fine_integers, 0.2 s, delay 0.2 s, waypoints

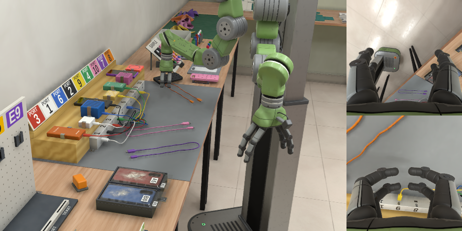R 254 -491 68, 2 0 -100, 28 96 0, 17, tips 18 -17 129, 18 16 129, -18 15 128, -18 -15 129. L 250 577 255, 0 0 -100, 100 10 0, 126, tips 18 74 147, 18 -74 147, -18 -74 147, -18 74 147. Base. Camera 865 1637 893, -27 -87 -41, -96 28 3
25389,-49132,6845,4448,30896,22,1702,1840,-1747,12890,1842,1555,12860,-1842,1510,12839,-1842,-1506,12883,24972,57729,25538,-21078,-23295,1,12610,1842,7400,14657,1842,-7406,14654,-1842,-7406,14654,-1842,7408,14654,0,0,0

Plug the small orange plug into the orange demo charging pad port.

21926,-47718,6636,-4137,30937,114,2245,1840,-1941,13055,1842,1932,13033,-1842,1886,13012,-1842,-1919,13052,25001,57696,25546,-21082,-23268,19,12610,1842,7400,14657,1842,-7406,14654,-1842,-7406,14654,-1842,7408,14654,-9,-46,0
